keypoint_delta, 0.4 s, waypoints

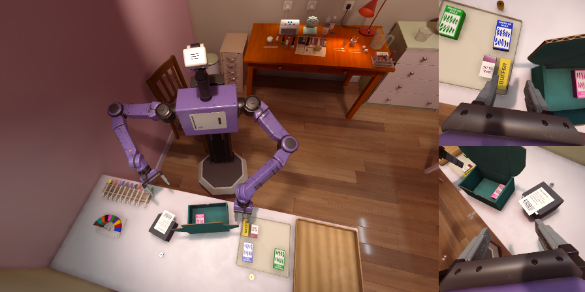R -447 1058 378, 44 74 -50, -75 0 -66, 94. L 14 1141 219, -8 89 -45, -99 0 16, 55. Base. Camera 2028, -8 85 52, 100 10 0

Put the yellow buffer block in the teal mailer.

R500500500 L522511482499501500499501498 B500500500
